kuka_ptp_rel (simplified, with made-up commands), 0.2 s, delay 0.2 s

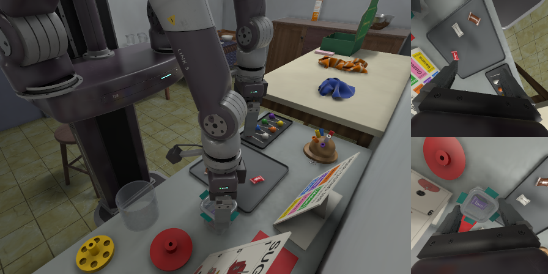R joints -14 40 30 86 0 23 -26, 452 -92 72, 1 0 -100, -65 76 0, 82. L joints -10 21 28 111 1 20 52, 381 131 148, 1 -1 -100, -69 72 -1, 94. Torso joints 620. Base. Camera 608 -345 468, -49 64 -59, 80 61 0

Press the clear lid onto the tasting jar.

R: PTP_REL {A1 -0.17, A2 -1.23, A3 -0.14, A4 0.78, A5 -0.08, A6 0.55, A7 0.25}
R: GRIP(71.0)
L: PTP_REL {A1 0.00, A2 -0.18, A3 0.03, A4 0.18, A5 0.01, A6 -0.08, A7 -0.01}
